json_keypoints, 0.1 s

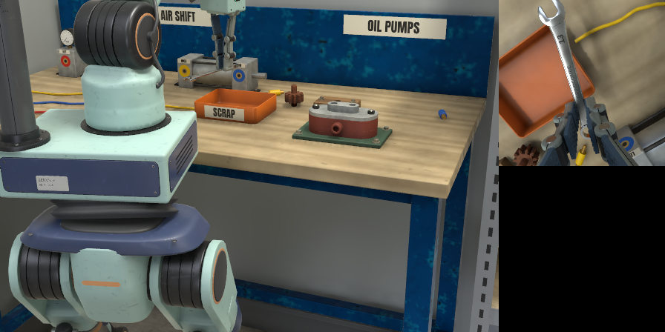R 596 -66 110, 1 1 -100, 57 82 1, 12. Camera -1048 -367 487, 92 14 -36, 14 -99 -2
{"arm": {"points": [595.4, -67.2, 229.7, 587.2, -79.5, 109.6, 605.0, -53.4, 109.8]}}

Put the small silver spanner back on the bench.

{"arm": {"points": [629.0, -29.3, 229.7, 626.1, -36.8, 109.5, 633.9, -18.2, 109.9]}}
